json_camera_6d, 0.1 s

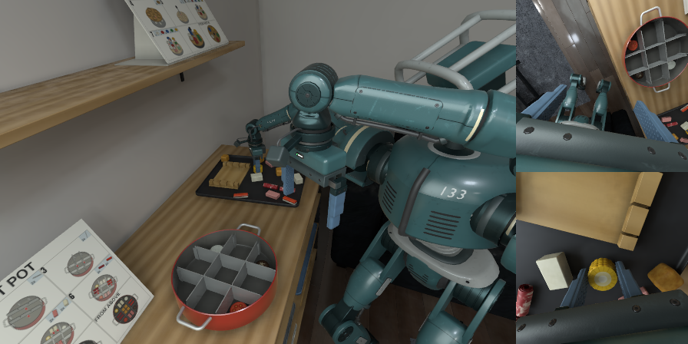R -5 -23 1381, 6 85 52, -20 -50 84, 44. L 93 57 519, 6 85 52, -54 -41 73, 110. Base. Camera 725, -6 -85 -52
{"right": {"position": [-0.005, -0.023, 1.381], "rotation": [-0.978, 0.153, -0.139, -0.198, -0.500, 0.843], "gripper": 0.044}, "left": {"position": [0.093, 0.057, 0.519], "rotation": [-0.838, 0.324, -0.439, -0.542, -0.409, 0.734], "gripper": 0.110}, "base": [0.000, 0.000, 0.000]}

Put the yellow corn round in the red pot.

{"right": {"position": [-0.006, -0.029, 1.377], "rotation": [-0.978, 0.153, -0.139, -0.198, -0.501, 0.843], "gripper": 0.042}, "left": {"position": [0.093, 0.057, 0.519], "rotation": [-0.838, 0.324, -0.439, -0.542, -0.409, 0.734], "gripper": 0.110}, "base": [0.000, 0.000, 0.000]}
